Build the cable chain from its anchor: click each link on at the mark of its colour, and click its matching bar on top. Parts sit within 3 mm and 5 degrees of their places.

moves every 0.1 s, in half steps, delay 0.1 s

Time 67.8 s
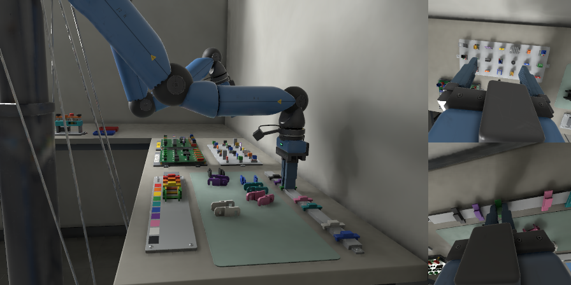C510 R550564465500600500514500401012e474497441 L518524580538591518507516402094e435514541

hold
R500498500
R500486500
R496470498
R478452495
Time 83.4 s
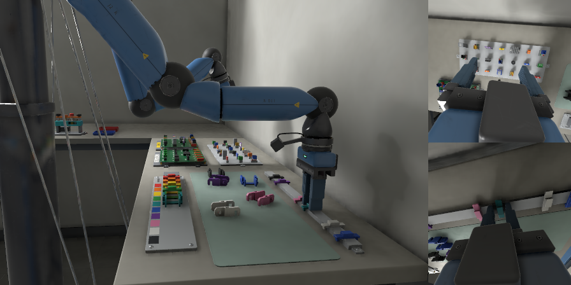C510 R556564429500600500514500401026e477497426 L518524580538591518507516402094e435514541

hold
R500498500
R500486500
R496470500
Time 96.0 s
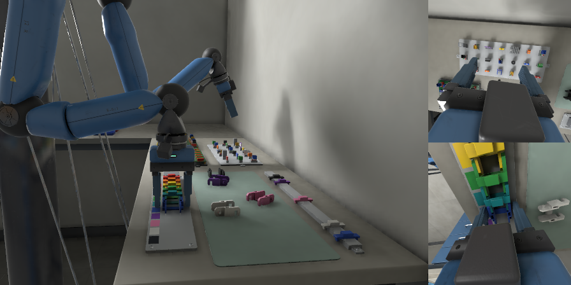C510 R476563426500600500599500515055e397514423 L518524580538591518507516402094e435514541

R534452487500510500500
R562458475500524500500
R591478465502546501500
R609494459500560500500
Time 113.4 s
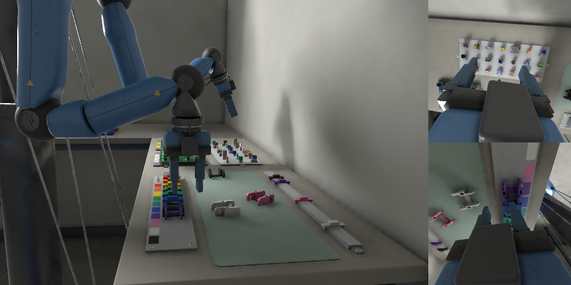C510 R487554425500600499405500469037e410516424 L518523580538591518507516402094e435514541

R593500580500434500500
R593500580500434500500
R593500580502434501500
R593500580503434499500
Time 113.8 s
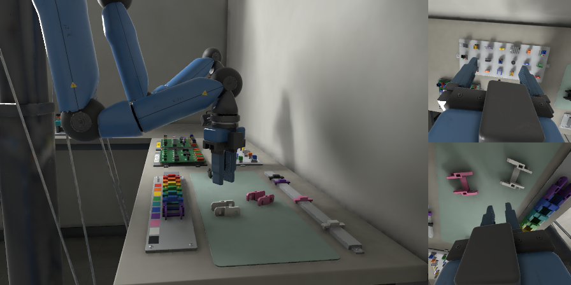C510 R511554445499600499436499423026e438515429 L518524580538591518507516402094e435514541

R593500580501434498500
R593500580501434498500
R591500579500436500500
R584500571500442500500
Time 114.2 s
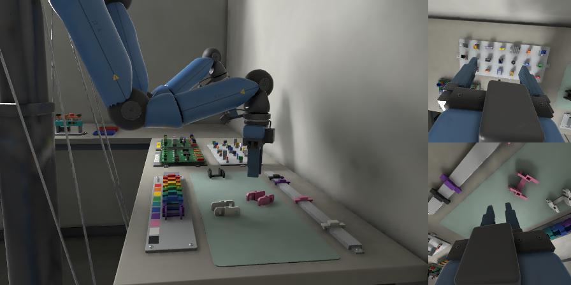C510 R529554460500600499475499403026e454509436 L518523580538591518507517402094e435514541

R575502563503452499500
R559512549503466499500
R542522534501482498500
R523524517501492498500
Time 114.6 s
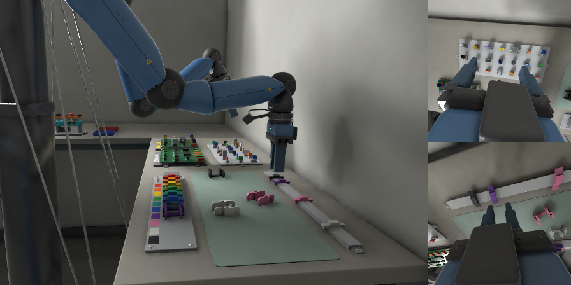C510 R545555475499600500511500401026e471498445 L518524580538591518507516402094e435514541

R509518504
R503510499
hold
hold
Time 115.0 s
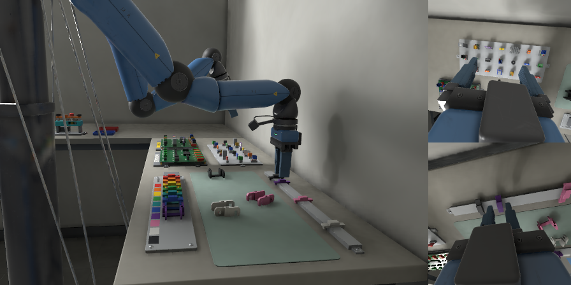C510 R548559477500600500515500401026e475495447 L518524580538591518507516402094e435514541

R500512500
R500524500
R503522499
R503516499500500500473
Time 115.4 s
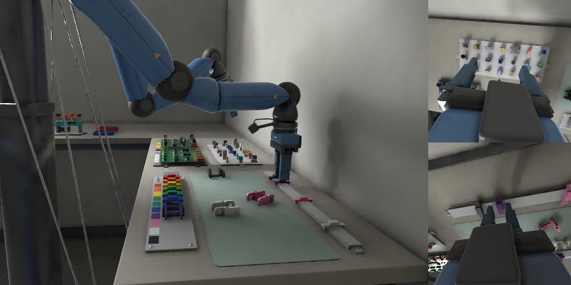C510 R548562477500600500515500401026e475495447 L518524580538591518507516402094e435514541

hold
R500502500
hold
hold
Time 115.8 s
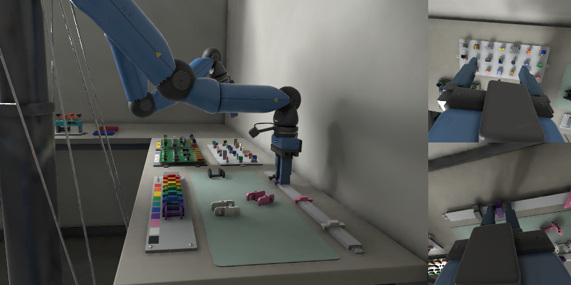C510 R549564477500600500515500401026e476494447 L518524580538591518507516402094e435514541

hold
R498498499
R498486499
R497470497
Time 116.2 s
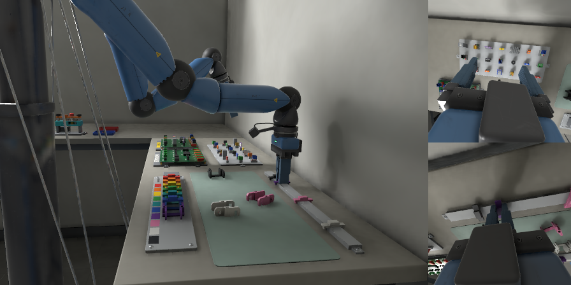C510 R549564477500600500515500401012e476494447 L518524580538591518507516402094e435514541

R484452486
R465444471
R438460448
R419482428
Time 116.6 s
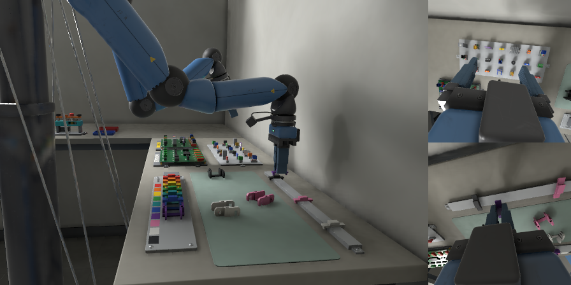C510 R544553472501600500515500401012e467502442 L518524580538591518507516402094e435514541

R409496419
R409500419
R409500419
R409500421
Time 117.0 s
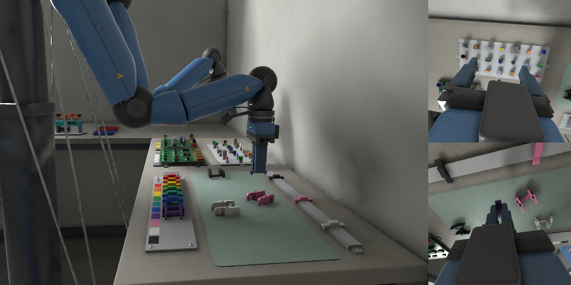C510 R524552455501600500515500401012e447512432 L518523580538591518507516402094e435514541

R409500421
R409500421
R409502419
R411502420
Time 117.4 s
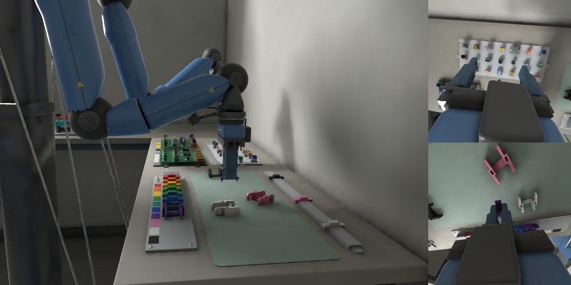C510 R507552440500600500515500401012e431516426 L518524580538591518507516402094e435514541

R417500427
R424500435
R434502441
R445506451
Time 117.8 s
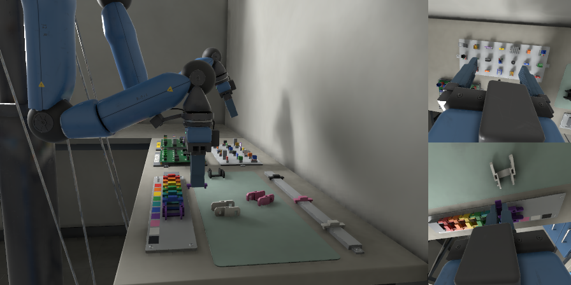C510 R488552424500600500515500401012e412516424 L518523580538591518507516402094e435514541

R459514464
R471522476
R484520486
R494514493
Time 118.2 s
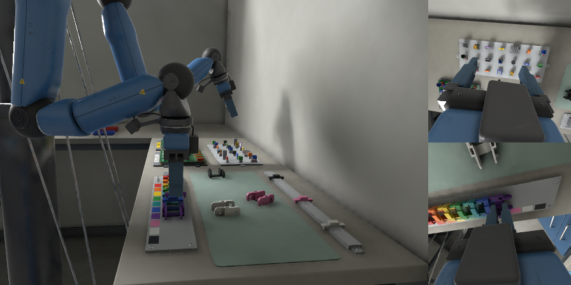C510 R479555416500600500515500401012e402515426 L518523580538591518507516402094e435514541

R498508499
hold
R500500500
hold
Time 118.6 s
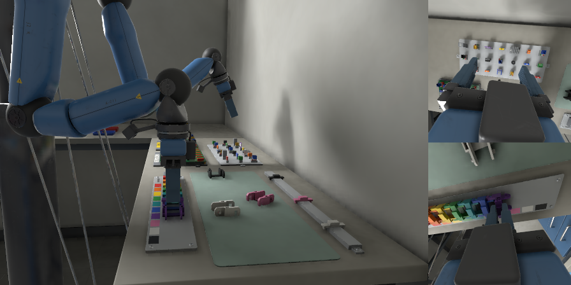C510 R478557415500600500515500401012e401514427 L518524580538591518507516402094e435514541

hold
R502504501500498500500
R502508501
R503512499
R500514500
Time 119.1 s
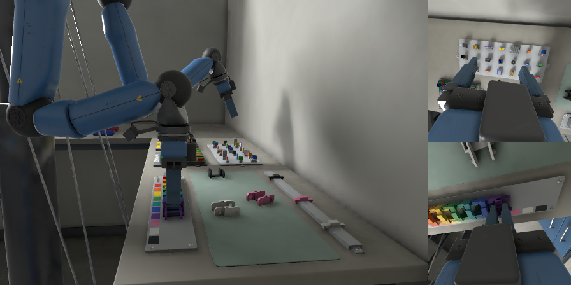C510 R478558415500600500516500401012e401515427 L518524580538591518507516402094e435514541

R500518500
R500520500
R500520500
hold
